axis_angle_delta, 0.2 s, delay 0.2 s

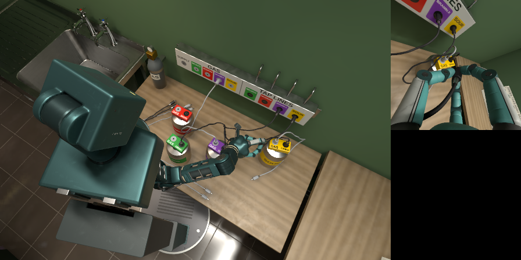R 317 -409 332, 45 -81 -37, -74 -57 35, 11, tips 0 -11 149, 16 9 151, -11 6 150. Base. Camera -86 -217 1293, 40 10 -91, 18 -98 -2

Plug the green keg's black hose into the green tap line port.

position: 10.3 3.9 1.0; rotation: -0.20 0.04 0.98 29.6; gripper: 4.1; thumb: 0.0 3.1 -2.4; index: -4.4 -2.5 -4.8; middle: 4.1 -2.1 -4.3
base: 0.0 0.0 0.0
